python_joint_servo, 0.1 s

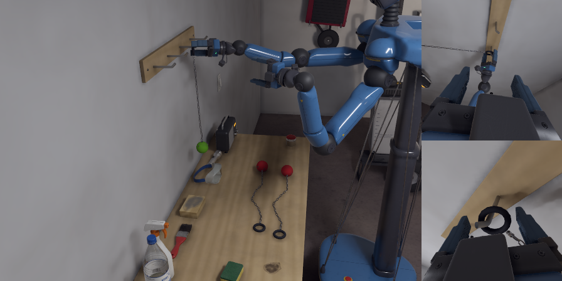R joints -23 85 26 -7 -17 44, 911 121 743, 93 35 7, 32 -72 -61, 88. L joints 43 45 119 72 -82 73, 573 391 722, 88 -46 5, -6 0 100, 80. Torso joints 830. Camera 344 1923 1180, 24 -86 -44, -97 -24 -6
right.servo_j([-0.394, 1.480, 0.459, -0.114, -0.301, 0.770])
right.gripper.move(0.088)
left.servo_j([0.755, 0.791, 2.074, 1.264, -1.430, 1.274])
left.gripper.move(0.080)
torso.move(0.830)

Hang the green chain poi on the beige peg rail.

right.servo_j([-0.394, 1.392, 0.650, -0.087, -0.404, 0.740])
left.servo_j([0.755, 0.792, 2.074, 1.263, -1.430, 1.275])
